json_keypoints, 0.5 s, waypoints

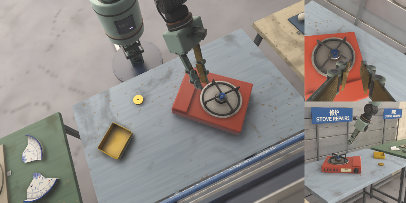R 811 142 243, 55 9 -83, 37 -92 14, 28. Camera 1117 -103 943, -41 4 -91, 40 91 -14
{"arm": {"points": [744.8, 130.5, 342.4, 801.8, 163.7, 239.3, 819.5, 119.5, 246.1]}}

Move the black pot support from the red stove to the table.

{"arm": {"points": [736.2, 233.7, 270.4, 814.9, 255.8, 179.2, 813.8, 207.6, 179.4]}}
